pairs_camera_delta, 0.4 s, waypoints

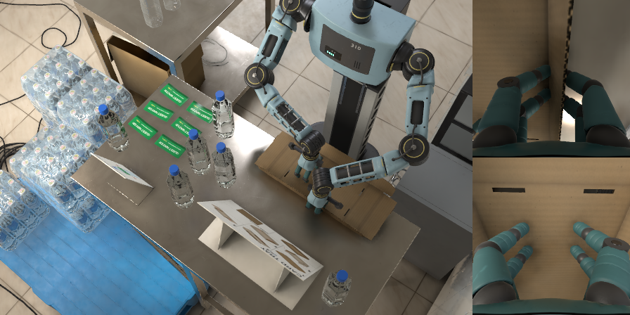R 274 50 2018, 5 47 88, 59 -72 35, 56, tips 18 -36 131, 19 36 132, -19 36 131, -19 -35 131. L 300 179 1949, 5 46 88, -62 71 -33, 0, tips 19 6 130, 19 -6 130, -19 -6 130, -19 6 130. Base. Camera 1840, -5 -47 -88

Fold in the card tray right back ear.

R: position x=+1 y=+7 z=+13 rotation rx=-0.2 ry=+0.0 rz=+0.0 grip=+1 thumb thumb_x=+0 thumb_y=+0 thumb_z=+0 index index_x=+0 index_y=+0 index_z=+0 middle middle_x=+0 middle_y=+0 middle_z=+0 ring ring_x=+0 ring_y=+0 ring_z=+0 | L: position x=+0 y=+0 z=+0 rotation rx=-0.4 ry=+0.0 rz=+0.0 thumb thumb_x=+0 thumb_y=-30 thumb_z=-20 index index_x=+0 index_y=+39 index_z=-34 middle middle_x=+0 middle_y=+39 middle_z=-34 ring ring_x=+0 ring_y=-39 ring_z=-35 | base forward=+0 left=+0 turn_left=+0.0
